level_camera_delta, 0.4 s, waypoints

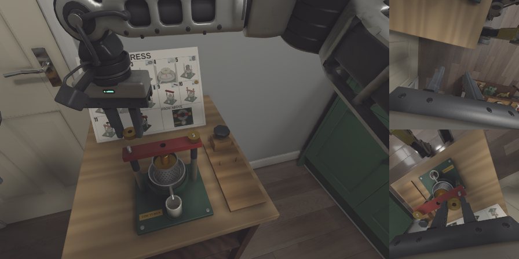R -132 262 279, 1 100 0, -100 1 1, 28. L -360 299 162, 0 100 0, 26 0 -97, 44. Base. Camera 1316, 0 68 73, 100 0 0

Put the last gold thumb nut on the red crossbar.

R485519502501469500490 L500500500500500500500 B500500500
